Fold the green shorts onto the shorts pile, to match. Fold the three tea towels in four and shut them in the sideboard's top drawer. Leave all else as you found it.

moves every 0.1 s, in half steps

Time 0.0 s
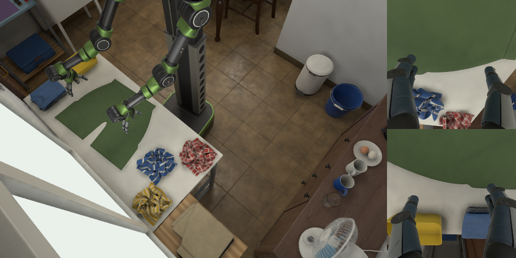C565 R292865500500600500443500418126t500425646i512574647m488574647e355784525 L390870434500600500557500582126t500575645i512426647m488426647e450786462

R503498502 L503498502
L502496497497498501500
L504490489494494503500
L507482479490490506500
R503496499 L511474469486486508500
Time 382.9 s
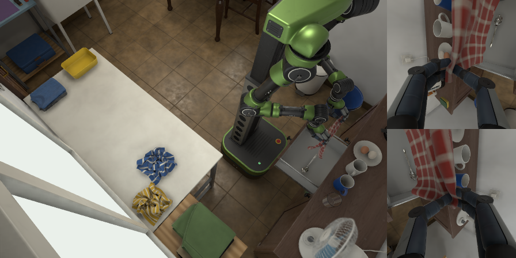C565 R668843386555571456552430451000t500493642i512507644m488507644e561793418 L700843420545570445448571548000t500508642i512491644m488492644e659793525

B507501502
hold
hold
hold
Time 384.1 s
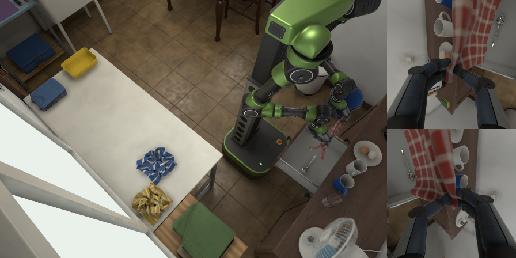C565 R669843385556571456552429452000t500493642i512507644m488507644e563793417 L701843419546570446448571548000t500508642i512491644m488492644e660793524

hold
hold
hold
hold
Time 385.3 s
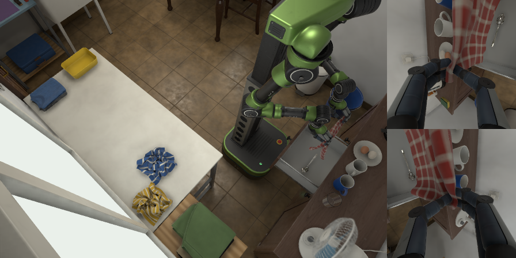C565 R669843385556571456552429452000t500493642i512507644m488507644e562793417 L701843419546570446448571548000t500508642i512491644m488492644e660793524

hold
hold
L499500502
R499508502e500508500 L499508502e500508500
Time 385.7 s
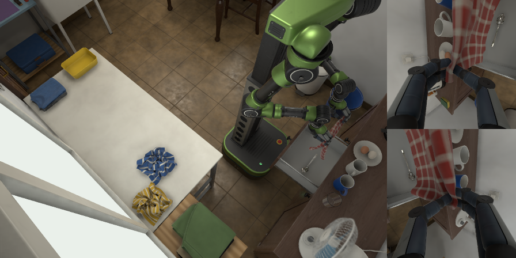C565 R669843385556571456552429452000t500493642i512507644m488507644e562793417 L701843419546570446448571548000t500508642i512491644m488492644e660793524

R499520502e500520500 L499520502e500520500
R499536502e500536500 L499536502e500536500
R500548500e500546500 L500548500e500546500
R498560499e500552500 L500560500e500552500
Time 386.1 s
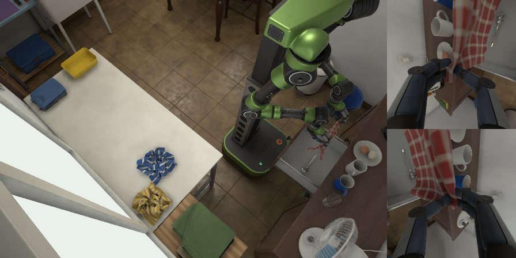C565 R669848386555571456552429452000t500493642i512507644m488507644e562798417 L701848420546570446448571548000t500508642i512491644m488492644e660797524

R500562500e500554500 L500562500e500554500
R498560499e500554500 L500558500e500554500
R499554502e500554500 L500554500e500554500
R499554502e500554500 L499554502e500554500
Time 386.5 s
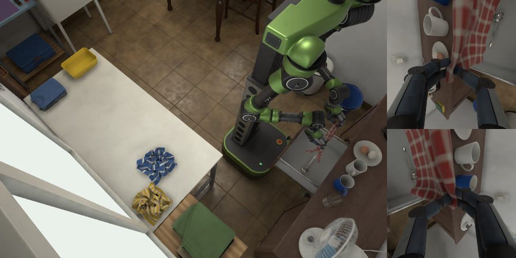C565 R669859385556571456552429452000t500493642i512507644m488507644e562807417 L701859419546570446448571548000t500508642i512491644m488492644e660806524

R499554502e500554500 L499554502e500554500
R500554500e500554500 L499554502e500554500
R498552499e500554500 L500554500e500554500
R498552499e500554500 L500552500e500554500
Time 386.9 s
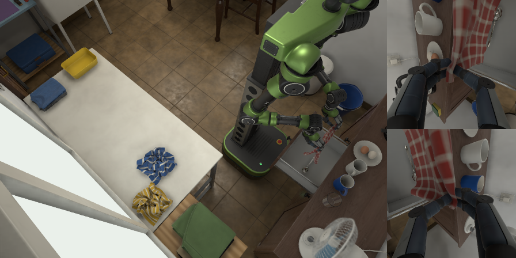C565 R669868385556571456552429452000t500493642i512507644m488507644e562816417 L701868419546570446448571548000t500508642i512491644m488492644e660815524

R500550500e500554500 L500550500e500554500
R499552502e500554500 L499550502e500554500
R499552502e500554500 L499552502e500554500
R499552502e500554500 L499554502e500554500
